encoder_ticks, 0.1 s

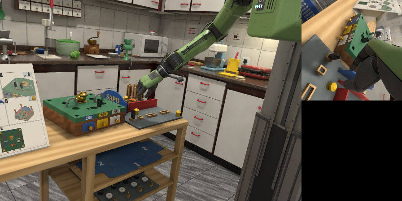R joints -42 60 110 -30 23, 327 -448 922, 15 -48 -87, 93 38 -5, 14, tips 15 26 125, 15 67 125, 6 44 75, -10 40 66. Torso joints 867. Base. Camera 643 603 1225, -31 -91 -28, -95 29 12
1571,2732,3294,1710,2314,14,15,26,125,15,67,125,6,44,75,-10,40,66,867,0,0,2048

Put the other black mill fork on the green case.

1541,2748,3302,1712,2343,14,15,26,125,15,67,126,6,44,75,-10,40,66,867,0,0,2048
